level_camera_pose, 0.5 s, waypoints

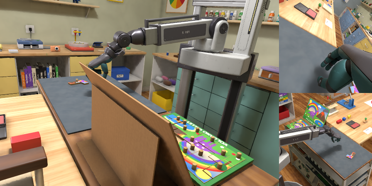R -176 282 880, 0 100 -3, -96 -1 -29, 24, tips 15 28 122, 24 67 123, 7 67 123, -9 32 78, -18 32 70. Base. Camera 360, 3 34 94, 100 -9 0
R456571470500600497404499471024t500500500i500500500m500500500r500500500l500500500 B500500500

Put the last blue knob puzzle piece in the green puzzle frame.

R423573507500600499431500427024i500501500m500501500r500500499
